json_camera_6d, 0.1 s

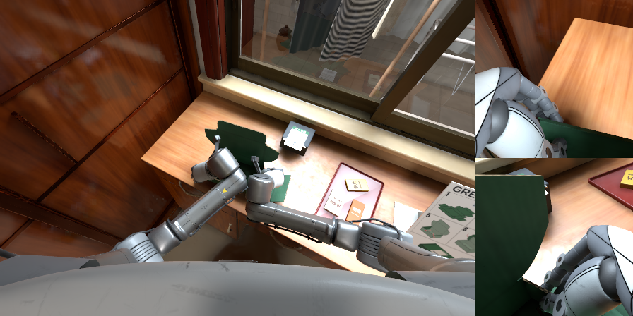R 113 59 871, -28 -4 96, 96 -6 28, 0, tips 17 42 133, 25 56 135, 6 55 134, -12 53 130. L -115 46 858, 17 6 98, 93 -33 -15, 22, tips 17 -41 130, 24 -73 134, 7 -86 135, -11 -87 131. Base. Head 2 58. Camera 815, 0 -53 -85
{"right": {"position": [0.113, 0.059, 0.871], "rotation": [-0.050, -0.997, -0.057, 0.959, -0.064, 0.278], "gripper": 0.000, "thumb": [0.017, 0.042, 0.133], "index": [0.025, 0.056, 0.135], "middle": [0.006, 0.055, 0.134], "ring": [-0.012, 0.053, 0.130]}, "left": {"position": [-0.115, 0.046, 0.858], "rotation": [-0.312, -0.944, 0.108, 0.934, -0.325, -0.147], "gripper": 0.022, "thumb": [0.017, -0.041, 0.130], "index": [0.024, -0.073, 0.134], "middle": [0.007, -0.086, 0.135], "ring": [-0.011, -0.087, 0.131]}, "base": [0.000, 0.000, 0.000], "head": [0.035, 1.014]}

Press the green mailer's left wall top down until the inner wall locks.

{"right": {"position": [0.112, 0.062, 0.874], "rotation": [-0.053, -0.997, -0.050, 0.957, -0.065, 0.282], "gripper": 0.000, "thumb": [0.012, 0.081, 0.111], "index": [0.019, 0.031, 0.121], "middle": [0.006, 0.051, 0.133], "ring": [-0.011, 0.045, 0.127]}, "left": {"position": [-0.115, 0.046, 0.859], "rotation": [-0.313, -0.944, 0.108, 0.933, -0.327, -0.149], "gripper": 0.012, "thumb": [0.014, -0.043, 0.130], "index": [0.023, -0.067, 0.133], "middle": [0.007, -0.077, 0.134], "ring": [-0.011, -0.085, 0.131]}, "base": [0.000, 0.000, 0.000], "head": [0.035, 1.014]}
